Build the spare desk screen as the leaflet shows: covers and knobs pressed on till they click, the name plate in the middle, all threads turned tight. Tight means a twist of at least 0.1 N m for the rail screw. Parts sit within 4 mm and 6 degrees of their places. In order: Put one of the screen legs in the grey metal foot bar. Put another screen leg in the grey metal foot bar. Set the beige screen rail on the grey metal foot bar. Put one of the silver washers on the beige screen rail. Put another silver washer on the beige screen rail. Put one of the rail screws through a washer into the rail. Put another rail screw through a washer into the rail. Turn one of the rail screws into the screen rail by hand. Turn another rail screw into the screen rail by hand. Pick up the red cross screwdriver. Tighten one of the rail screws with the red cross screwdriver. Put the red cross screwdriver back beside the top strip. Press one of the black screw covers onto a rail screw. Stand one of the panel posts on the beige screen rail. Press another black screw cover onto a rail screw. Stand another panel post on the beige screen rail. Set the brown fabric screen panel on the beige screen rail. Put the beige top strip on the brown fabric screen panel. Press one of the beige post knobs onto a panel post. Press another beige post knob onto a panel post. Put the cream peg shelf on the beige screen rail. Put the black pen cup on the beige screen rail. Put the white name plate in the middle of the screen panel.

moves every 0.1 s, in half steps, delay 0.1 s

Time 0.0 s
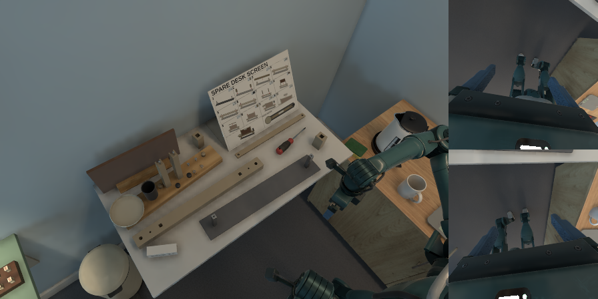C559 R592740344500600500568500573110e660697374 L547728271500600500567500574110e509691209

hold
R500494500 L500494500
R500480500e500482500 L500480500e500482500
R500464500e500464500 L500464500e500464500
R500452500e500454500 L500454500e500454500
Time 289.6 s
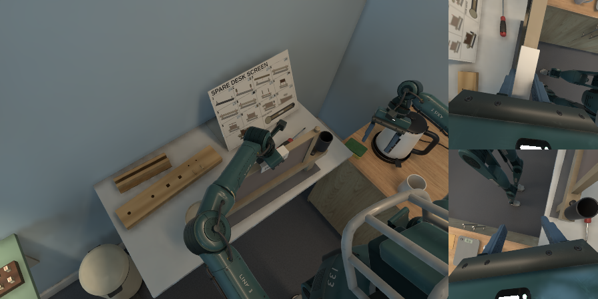C559 R636740397472585456415499553072e690694356 L542732379533592522554501416032e493670299

hold
hold
L500500500500500500521
hold
hold
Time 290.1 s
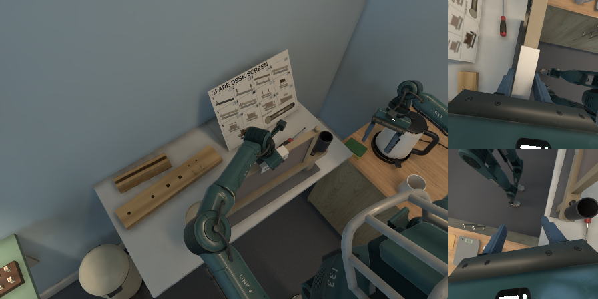C559 R636740397472585456415499553072e690694356 L542732379533592522554501416042e493670299

hold
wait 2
L498494498
L493482494
L487460493
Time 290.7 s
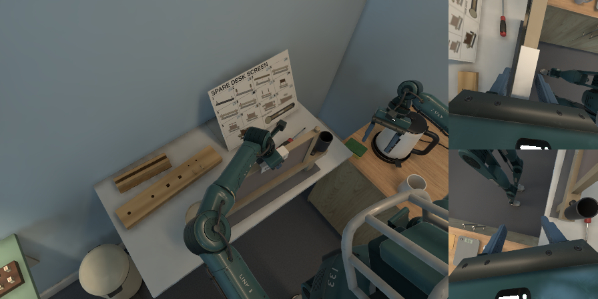C559 R636740397472585456415499553072e690694356 L542731378533592522554501416053e492669298

L480434489
L482418490
L491412494
L497424497
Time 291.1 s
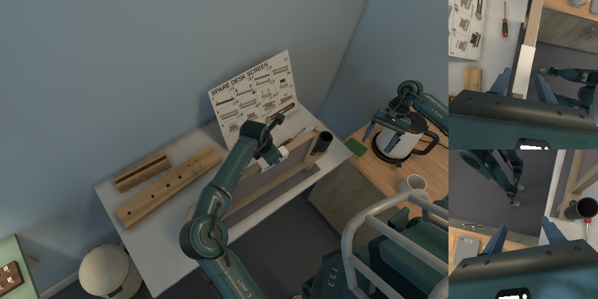C559 R636740397472585456415499553072e690694356 L539716376533592522555501416053e492663295

L500448500
L500474500
L500490500
hold
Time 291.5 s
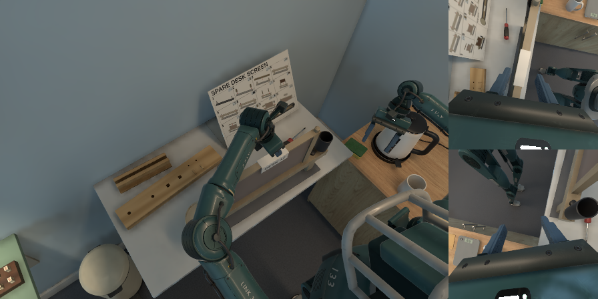C559 R636740397472585456415499553072e690694356 L538706376533592522554500416053e493660294

hold
hold
hold
hold
